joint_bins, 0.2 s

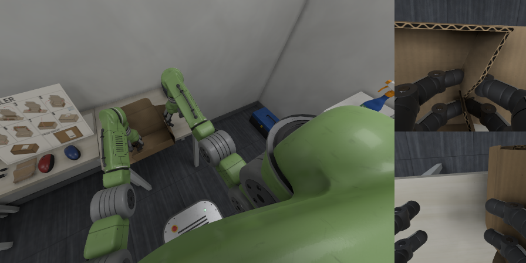R joints -4 -1 82 31 59 -143 -26, 550 -152 902, 3 5 -100, 4 100 5, 68, tips 18 -50 146, 18 34 147, -18 34 147, -18 -46 146. L joints -12 3 59 43 131 133 52, 551 99 809, 1 0 -100, 2 100 0, 0, tips 18 10 147, 18 -3 143, -18 -2 143, -18 12 146. Torso joints 640. Base. Camera 91 -37 1475, 50 -26 -83, -46 -89 0

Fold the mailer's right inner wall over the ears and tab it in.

119 121 122 140 116 142 127 119 128 131 128 128 121 128 128 124 128 128 131 128 127 127 130 128 126 130 128 0 128 128 128 128 128 128 128 128 128 128 128 128 128 128 128 128
